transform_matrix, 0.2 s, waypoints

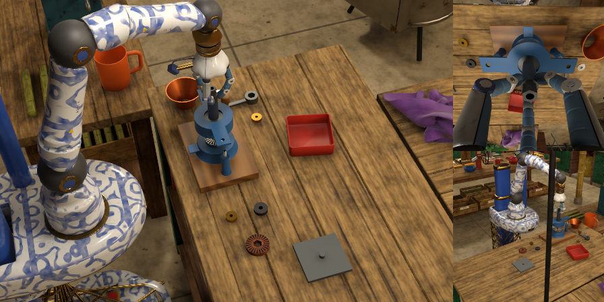R 452 128 1019, 0 1 -100, 49 87 1, 19, tips 0 -16 145, 16 9 146, -15 8 146. Base. Camera 179 -1192 2295, 15 66 -74, 96 -27 -5
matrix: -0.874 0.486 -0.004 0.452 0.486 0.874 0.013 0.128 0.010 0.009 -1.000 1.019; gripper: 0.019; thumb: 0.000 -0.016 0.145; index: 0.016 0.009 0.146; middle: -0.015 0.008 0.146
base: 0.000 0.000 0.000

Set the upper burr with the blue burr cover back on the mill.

matrix: -0.874 0.487 -0.001 0.451 0.487 0.874 0.013 0.127 0.007 0.011 -1.000 0.998; gripper: 0.004; thumb: 0.001 0.006 0.132; index: -0.015 -0.007 0.123; middle: 0.013 -0.007 0.125
